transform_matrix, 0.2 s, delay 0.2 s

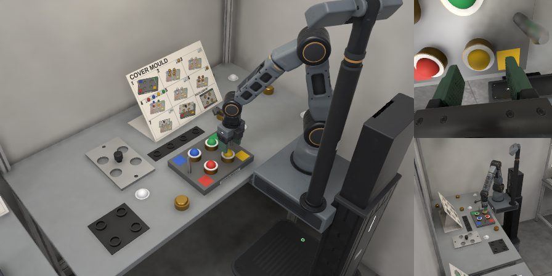R 310 183 979, 1 1 -100, -2 -100 -1, 61. Base. Camera -421 1027 1967, 54 -53 -65, -70 -72 1
matrix: 1.000 -0.015 0.011 0.310 -0.015 -1.000 0.008 0.183 0.011 -0.008 -1.000 0.979; gripper: 0.061
base: 0.000 0.000 0.000

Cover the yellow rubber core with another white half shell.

matrix: 1.000 -0.018 0.009 0.317 -0.018 -1.000 0.007 0.085 0.009 -0.008 -1.000 0.996
base: 0.000 0.000 -0.001
